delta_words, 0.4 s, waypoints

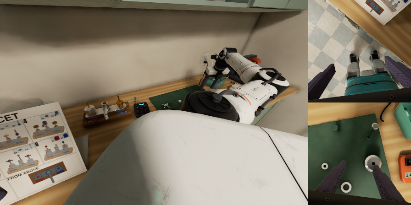R 391 398 663, -3 96 27, 100 0 8, 69. L -231 171 -38, 0 100 0, 32 0 95, 128. Base. Head -71 39. Camera 495, 0 63 77, 100 0 0

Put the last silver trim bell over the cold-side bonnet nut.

R right 40 down 15 away 14 tipaway 1 cw 1 tipright 1 L right 0 tipaway 0 B500500500
